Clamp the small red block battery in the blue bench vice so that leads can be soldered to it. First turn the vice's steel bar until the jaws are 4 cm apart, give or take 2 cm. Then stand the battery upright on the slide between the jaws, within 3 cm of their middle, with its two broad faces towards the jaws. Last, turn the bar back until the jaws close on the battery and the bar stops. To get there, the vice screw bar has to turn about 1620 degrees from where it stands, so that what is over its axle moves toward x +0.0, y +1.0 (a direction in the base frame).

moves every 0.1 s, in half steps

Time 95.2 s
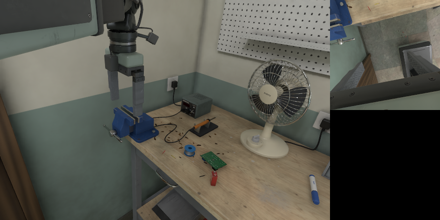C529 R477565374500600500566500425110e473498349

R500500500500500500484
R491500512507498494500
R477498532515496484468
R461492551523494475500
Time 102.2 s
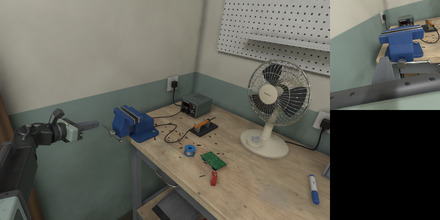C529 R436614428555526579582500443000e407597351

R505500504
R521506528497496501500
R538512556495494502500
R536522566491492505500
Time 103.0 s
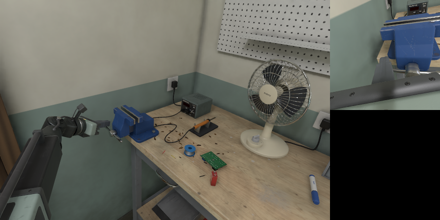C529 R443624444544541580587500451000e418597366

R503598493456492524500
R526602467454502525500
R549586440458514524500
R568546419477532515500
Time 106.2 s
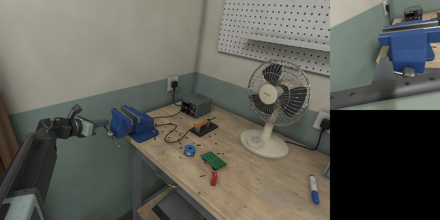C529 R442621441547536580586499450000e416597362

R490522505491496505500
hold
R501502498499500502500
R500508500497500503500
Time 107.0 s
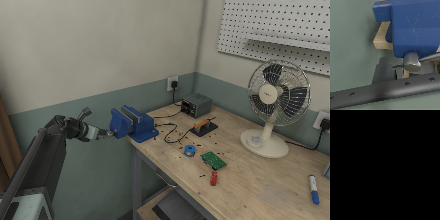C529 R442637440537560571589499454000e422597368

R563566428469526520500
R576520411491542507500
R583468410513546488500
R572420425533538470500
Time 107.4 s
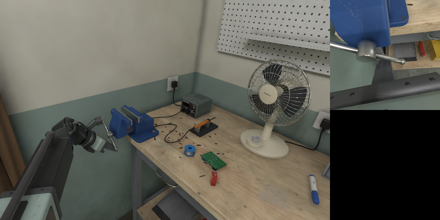C529 R455643423549568554575499433000e427597362

R543388457541522460500
R508374490545506457500
R475378525539492460500
R449400553531478469500
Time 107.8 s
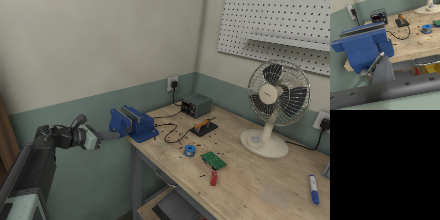C529 R459622419568537563568500427000e419597352

R427446577517470483500
R418490584503468497500
R421540581485468511500
R433584566469470520500
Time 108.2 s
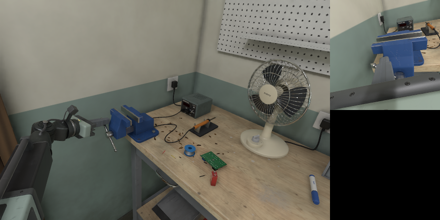C529 R445614434556526579582499442000e414597359

R463614535455476527500
R491628501447486531500
R525618465447502531500
R550594438456516526500
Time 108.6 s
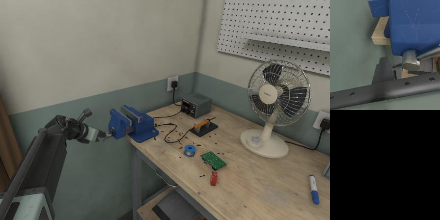C529 R441640438536564568588500453000e422597368

R572544416477534515500
R581496407501546498500
R580444416525544480500
R562404436540532464500
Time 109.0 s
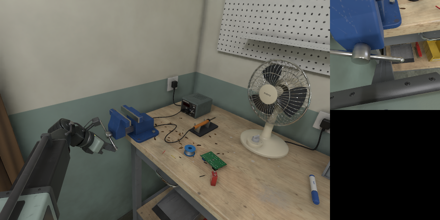C529 R456640420553565554572499431000e425597359

R525382473545514457500
R493374506543498457500
R461388538535484466500
R435422567526474478500
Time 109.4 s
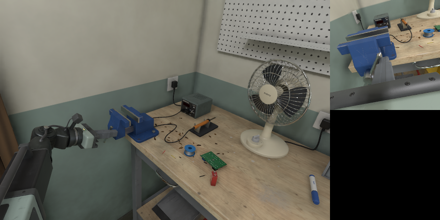C529 R456617420567529568571500430000e417597350

R422468583510468491500
R420514583494468504500
R428564573476468516500
R445600552460474525500
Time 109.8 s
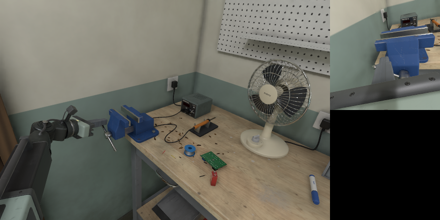C529 R441618437550532581585499448000e414597359

R478622517450484530500
R508628484444492532500
R538608448452508529500
R562574425466526521500
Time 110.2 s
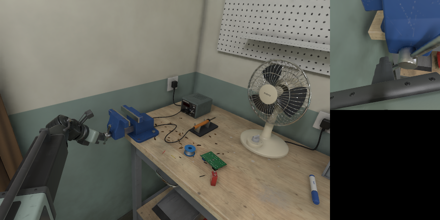C529 R440640437535564568589500454000e423597367

R576520411490540505500
R583472410511546487500
R566438431526536478500
R537430461528520477500
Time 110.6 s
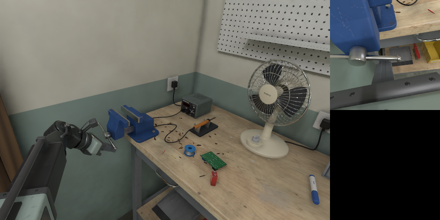C529 R456639418555563555571499430000e424597357

R511454478517510483500
R493482480
R472502474499500502500
R459510467496498505500
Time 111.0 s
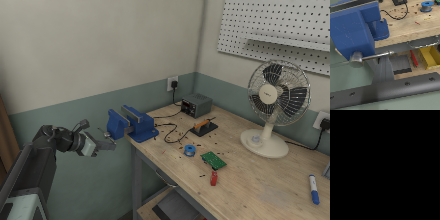C529 R454634413561555557568500427000e420597350

R469506475
hold
hold
hold
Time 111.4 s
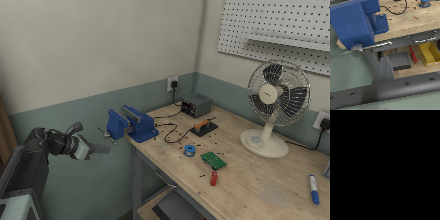C529 R450635410560556557569500427000e417597348

hold
R500492500e500492500
R500478500e500478500
R500464500e500464500
R500454500e498458499
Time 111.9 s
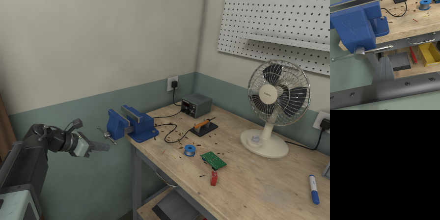C529 R450631410560557557569500427000e417593348

R500444500e497456497
R500442500e497456497
R500446500e499456497
R500448500e498456499
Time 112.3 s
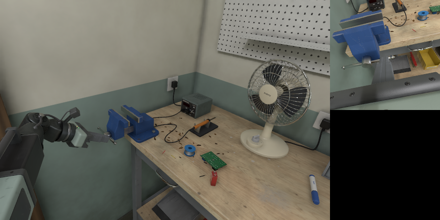C529 R450621410561555557569500427000e417583347

R500450500e498456499
R500452500e500456500
R500450500e500456500
R500450500e500456500
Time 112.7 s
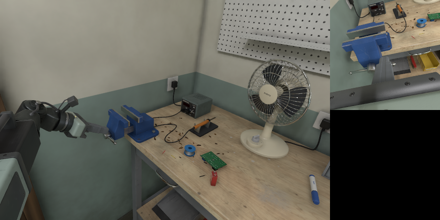C529 R450610410561555557569500427000e416573347

R500458500e501456503
R500470500e503462503
hold
hold
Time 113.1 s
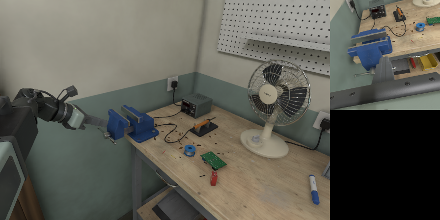C529 R450603410560557556569500427000e417565348

hold
hold
R500498500
R504498500500502500512
R530504490499508502500
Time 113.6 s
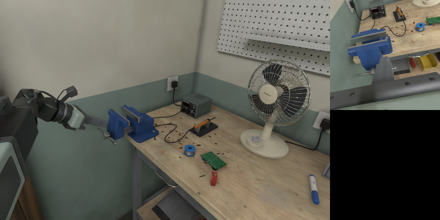C529 R451603410560556556568500427000e417565348

R561512481496516505524
R593520470493524508500
R613524463492530510536
R621524459493532512500
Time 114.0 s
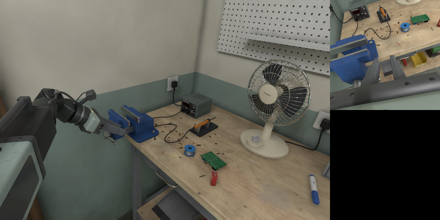C529 R469607404565562543555500417036e430565350

R623524460493532512512
R624522458493532512500
R624522458494534510512
R621520459496534511500
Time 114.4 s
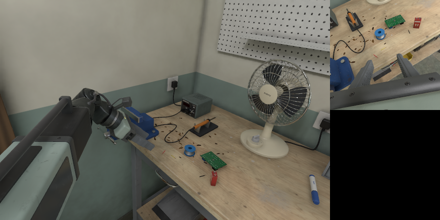C529 R496612395567570524533500406060e451565353

R620520461495532513500
R621520459497532514500
R620518461497532512500
R619518461497532512500
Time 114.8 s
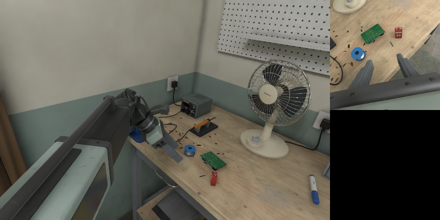C529 R523617386564577506510500400060e476565357

R618518462499532513500
R606514466500528511500
R589512470501524509500
R564508478502518507500
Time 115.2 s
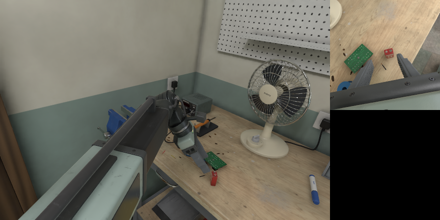C529 R546620378557582493488500401060e500565359

R544504485500512504500
R522500494
hold
R500498500
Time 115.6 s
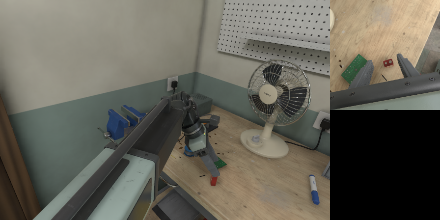C529 R552621376555583491483500401060e506565359

hold
hold
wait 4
R499514497502498512500
R500530496503494525500
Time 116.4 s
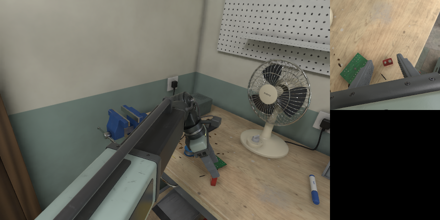C529 R552623376550586492484500401060e507565359

R500538496504492534500
R500538496505492541500
R499532497505494543500
R499524497505496543490
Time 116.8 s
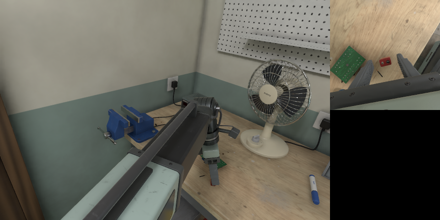C529 R552630375523597497490500401060e522565355

R498516499504498538500
R499510497503498531482
R501504498502498522500
R500502500500500515473
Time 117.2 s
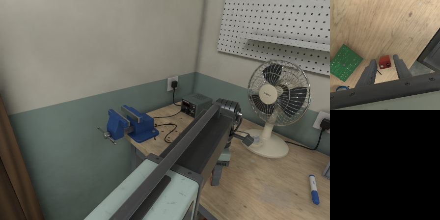C529 R552632375504600500491500400042e536565354

R500500500501500509500
hold
hold
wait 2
R500496500
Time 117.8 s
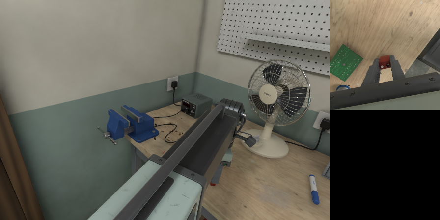C529 R552632375500600500491500400025e538565354

R500482500e498482499
R500466500e498466499
R500452500e498458499
R500444500e498456499
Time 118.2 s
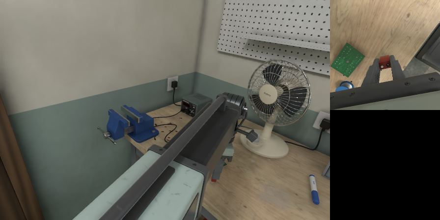C529 R552626375500600500491500400025e538559354

R500442500e498456499
R500444500e498456499
R500454500e498456499
R500470500e498472499
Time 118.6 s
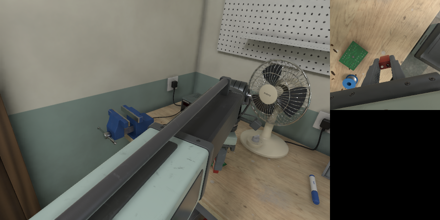C529 R552616375500600500491500400025e538549354

hold
hold
hold
hold
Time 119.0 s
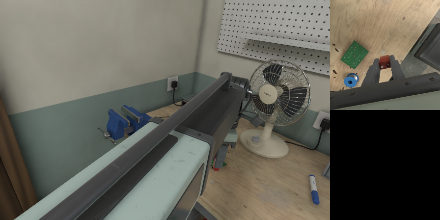C529 R552615375500600500491500400025e538548354

R478500513500492500500
R455500527500484500500
R435500541500478500500
R423500549500474500500
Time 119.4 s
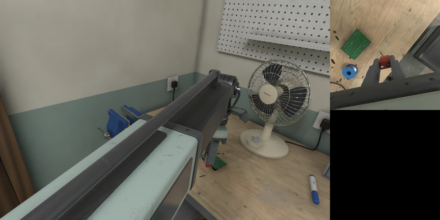C529 R543615381500600500501500400025e530548359

R417500553500472500500
R414500554502472501500
R415500553502472501500
R415500553500472500500
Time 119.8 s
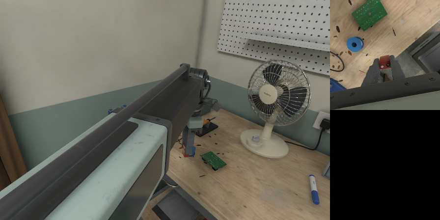C529 R525615392501600500523500403025e514548369

R414500554499472502500
R417500553501472503500
R417500553502472501500
R415500553500472500500
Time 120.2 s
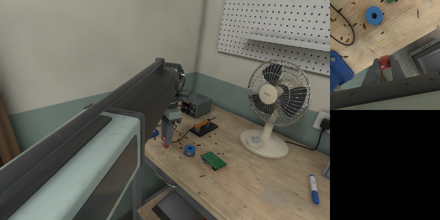C529 R506615404500600500543500410025e499548380

R415500553500472500500
R419500552501472503500
R429500545501476503500
R438500538500480500500
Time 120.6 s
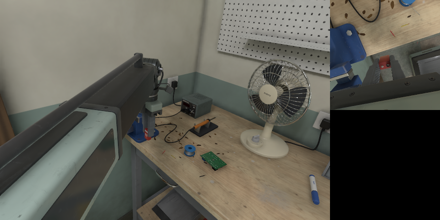C529 R489615415500600500560500420025e484548391

R455500527500486500500
R471500519502490501500
R486500509
hold
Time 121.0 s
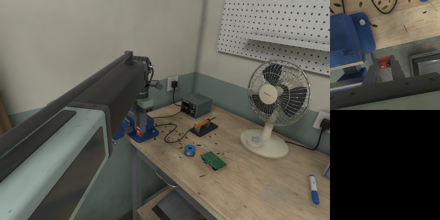C529 R482615420500600500567500425025e478548395

hold
hold
hold
R493500506
R486500514
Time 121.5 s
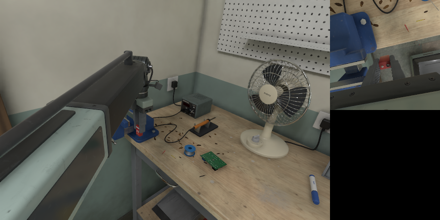C529 R481615421500600500566500425025e477548395

R475500525
R466500536
R458500546
R454500551
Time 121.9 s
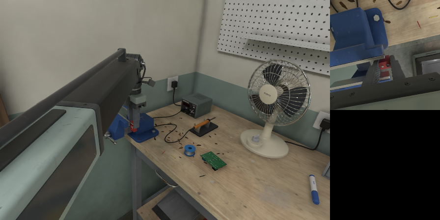C529 R474615428500600500566500425025e471548403

R457500550
R458500546
R466500538
R476500527
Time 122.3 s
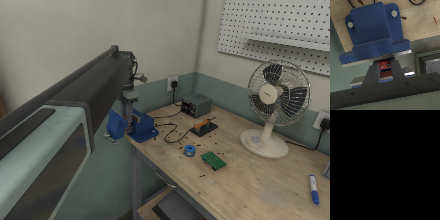C529 R465615438500600500566500425025e463548412

R485500518
R490500509
hold
hold
R500500500
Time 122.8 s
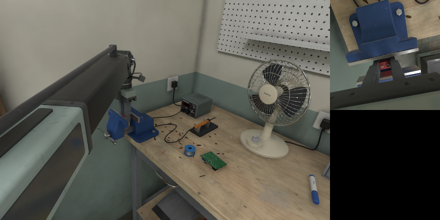C529 R463615440500600500566500425025e461548415

hold
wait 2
R500502500
R500508500e499510502
R500512500e499512502
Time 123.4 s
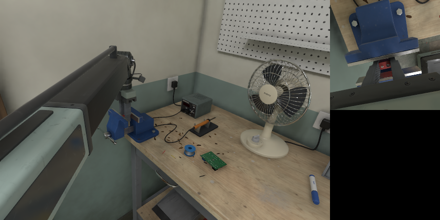C529 R463616440500600500566500425025e461549415

R500508500
hold
hold
R500500500500500500519
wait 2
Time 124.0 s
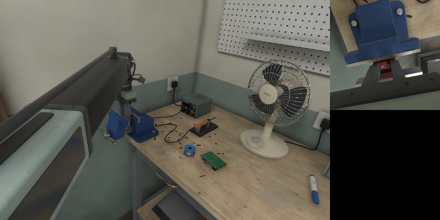C529 R463617440500600500566500425025e461550415

hold
hold
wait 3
R500496500
R500484500e501484503
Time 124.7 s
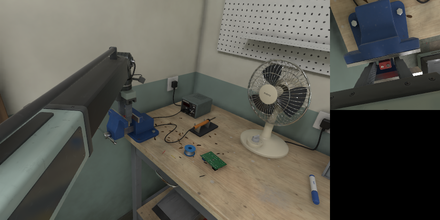C529 R463616440500600500566500425044e461549415

R500468500e501468503
R500454500e501460503
R500452500e499456502
R500458500e499458502
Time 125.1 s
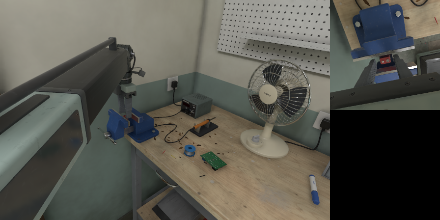C529 R463609440500600500566500425044e461541415

R500472500e499472502
hold
hold
hold
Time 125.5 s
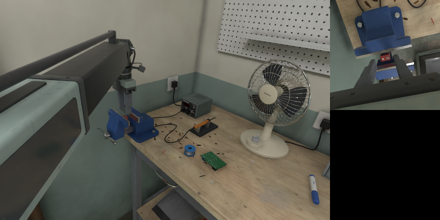C529 R463605440500600500566500425044e461538415

hold
R500500496508500490500
R498496493516500481489
R496488488524498471500
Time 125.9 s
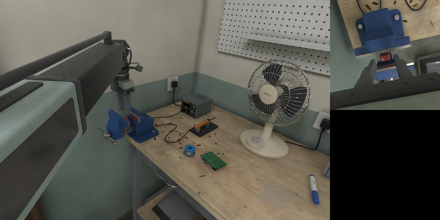C529 R463605440505600504566500425044e457538410

R494478487531498465478
R494468483534498464500
R494458478534498464489
R494448476534498464500
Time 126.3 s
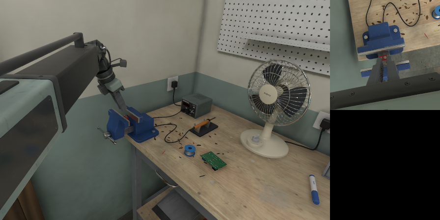C529 R462598436532590529568500426011e442538391

R491438473536498463489
R491428468536498463500
R489418463534498464500
R487410461534498464500
